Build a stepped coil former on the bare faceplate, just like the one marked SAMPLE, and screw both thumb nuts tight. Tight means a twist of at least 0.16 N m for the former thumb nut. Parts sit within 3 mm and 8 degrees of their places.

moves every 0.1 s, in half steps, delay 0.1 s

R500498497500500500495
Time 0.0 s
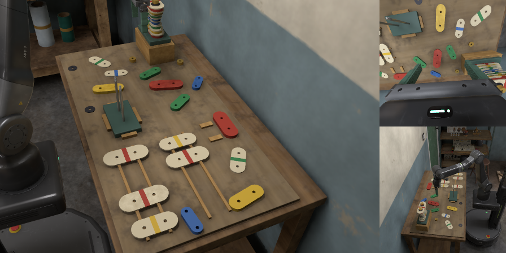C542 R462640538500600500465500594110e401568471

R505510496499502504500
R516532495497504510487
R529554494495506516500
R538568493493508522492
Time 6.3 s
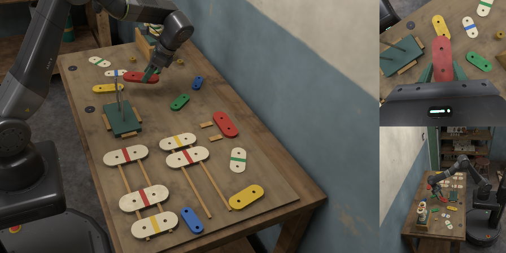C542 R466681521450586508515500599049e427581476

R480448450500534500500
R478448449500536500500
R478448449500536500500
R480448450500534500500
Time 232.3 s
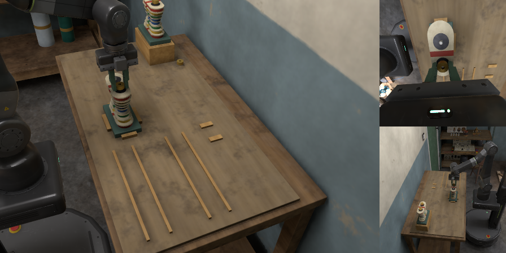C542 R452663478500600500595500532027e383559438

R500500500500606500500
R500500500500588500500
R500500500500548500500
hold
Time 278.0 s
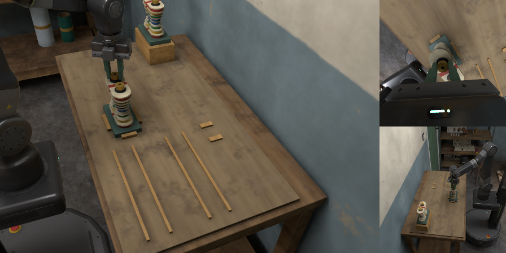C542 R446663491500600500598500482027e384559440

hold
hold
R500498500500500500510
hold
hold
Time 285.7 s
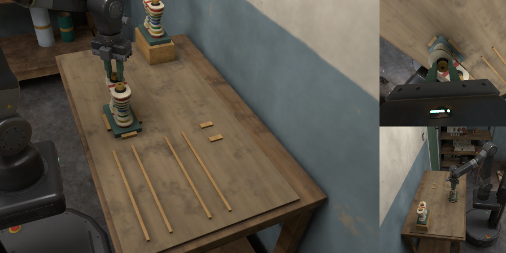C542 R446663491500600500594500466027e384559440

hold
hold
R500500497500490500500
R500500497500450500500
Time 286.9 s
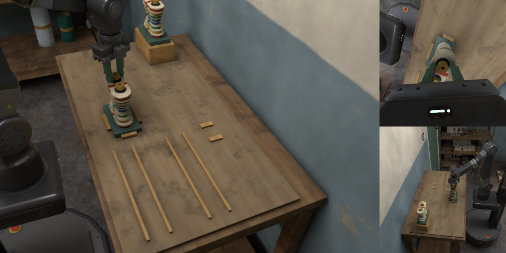C542 R446663491500600500553500585037e384559440

R500498500500394500500
R498500499500394500500
R498500499500396500500
R500500500500396500500
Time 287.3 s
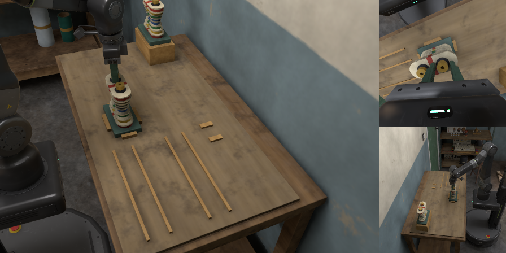C542 R446663491500600500475500597037e384559440

R500500500500394500500
R501500498500394500500
R500498497498396499500
R498498499498396499500
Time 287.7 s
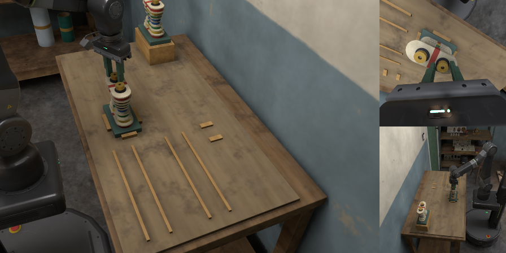C542 R446663491500600500413500550037e384559440

R498500499500394500500
R500500500500394500500
R500500500500396500500
R500500500500396500500
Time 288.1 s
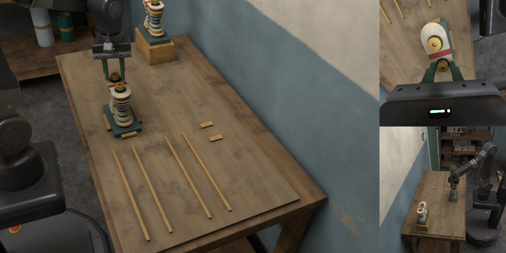C542 R446663491500600500404500472037e384559440

R501500498500394500500
R500498497500394500500
R498498499500396500500
R500500500500396500500
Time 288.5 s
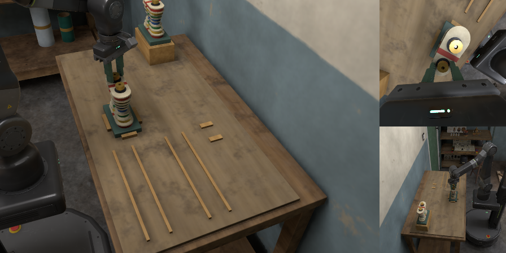C542 R446663491500600500454500411037e384559440

R500500500500404500500
R500500500500444500500
R498500499500482500500
hold
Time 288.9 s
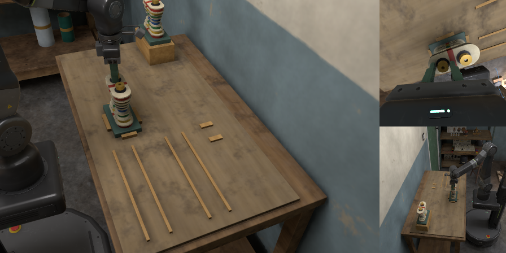C542 R446663491500600500516500401037e384559441

R501498498500500500477
hold
hold
R498500499
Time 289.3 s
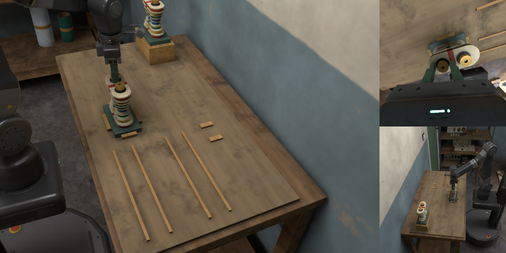C542 R446663491500600500517500402031e384559441

hold
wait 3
R498500499500544500500
R498500499500588500500
R498500499500600500500
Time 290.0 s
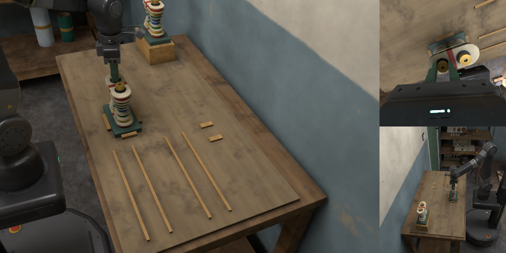C542 R446663491500600500504500400026e384559440

R498500499500600500500
R498500499500602500500
R500500500500602500500
R499500502500602500500
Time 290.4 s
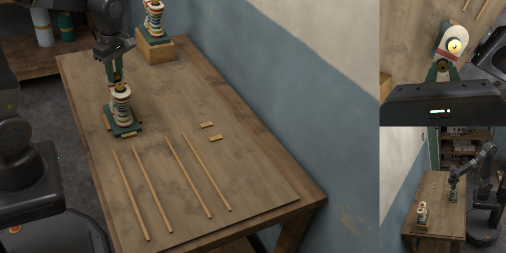C542 R446663491500600500433500426026e384559440

R499500502500602500500
R499500502500602500500
R500500500500602500500
R500500500500602500500
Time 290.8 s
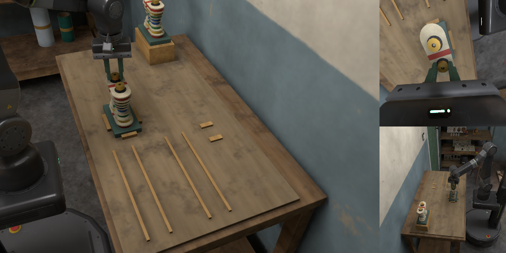C542 R446663491500600500400500494026e384559440

R500500500500602500500
R500500500500600500500
R500500500500600500500
R500500500500602500500
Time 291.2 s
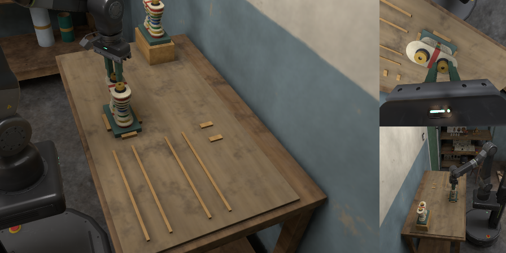C542 R446663491500600500425500566026e384559440

R500500500500602500500
R500500500500602500500
R500500500500602500500
R500500500500602500500
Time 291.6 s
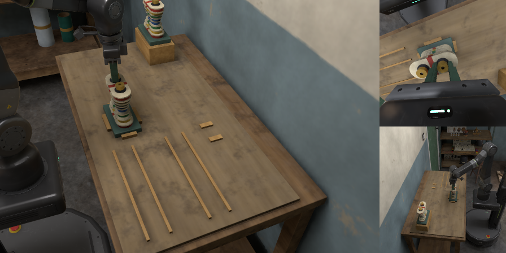C542 R446663491500600500492500600026e384559440

R500500500500602500500
R501500498500602500500
R501500498500600500500
R501500498500592500500
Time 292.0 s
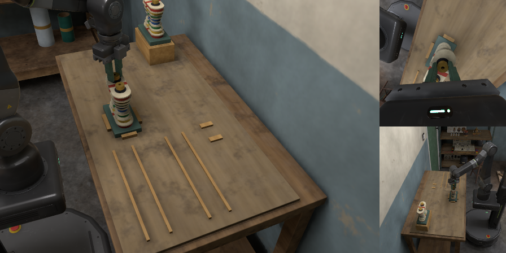C542 R446663491500600500565500576026e384559440

R501500498500580500500
R501500498500568500500
R501500498500556500500
R501500498500546500500
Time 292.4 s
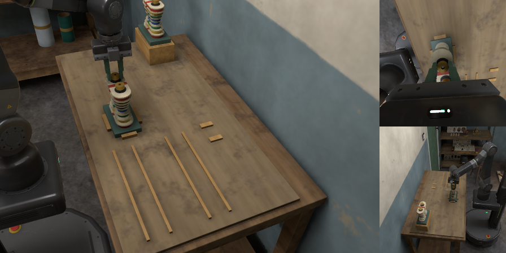C542 R446663491500600500597500524026e384559440

R500500497500538500500
R500500497500530500500
R498500499500524500500
R498500499500516500500
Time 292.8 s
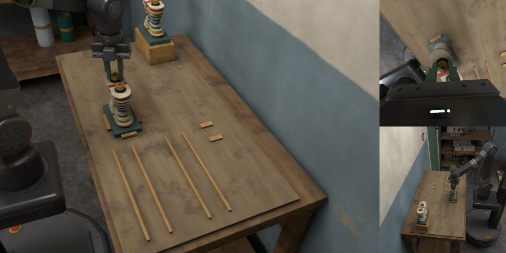C542 R446663491500600500600500495026e384559440

hold
R500500497500506500500
hold
R500500497500506500500
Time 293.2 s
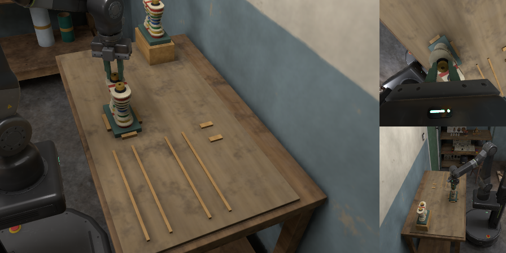C542 R446663491500600500599500488026e384559440

R498500499500506500500
R498500499500506500500
R500500500500506500500
R500500500500506500500
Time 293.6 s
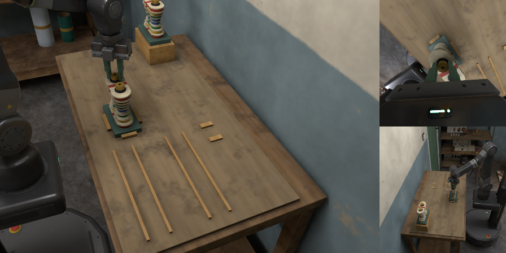C542 R446663491500600500599500486026e384559440

R498500499500500500500
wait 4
R498500499500500500516
hold
hold
hold
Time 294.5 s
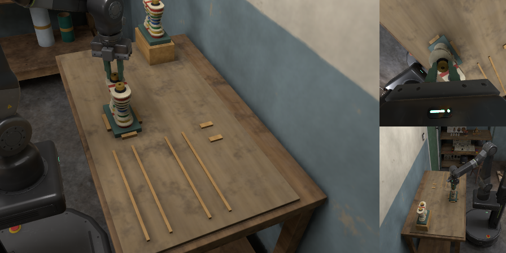C542 R446663491500600500599500485026e384559440

hold
hold
hold
hold
R501476498
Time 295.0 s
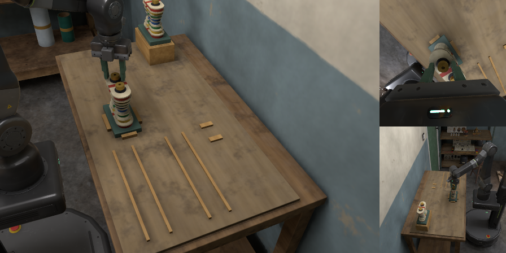C542 R446663491500600500599500485042e384559440

R498450499500498500503
R489432494
R476422489500500500511
R460424483
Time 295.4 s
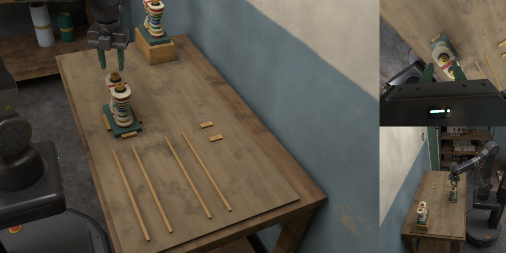C542 R445652490500600500599500486053e380558436

R451432478500500500506
R451444478
R457454480500500503503
R466466485
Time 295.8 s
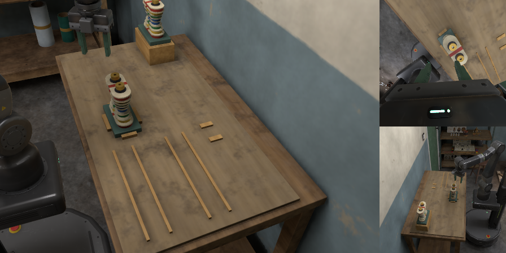C542 R434638486501600500599499486062e371559423

R477474490
R488486496
hold
hold
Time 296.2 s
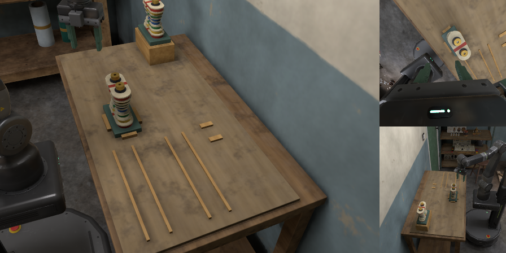C542 R430633484500600500599500486062e367560418

hold
hold
hold
hold
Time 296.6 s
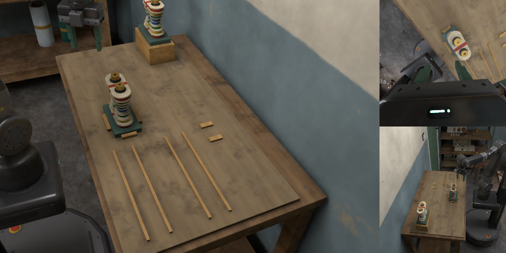C542 R430633484500600500599500486062e367560418

hold
hold
hold
hold
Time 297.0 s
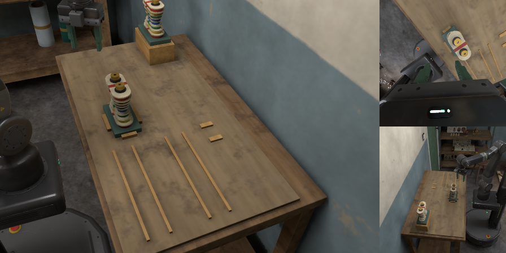C542 R430633484500600500599500486062e367560418

done
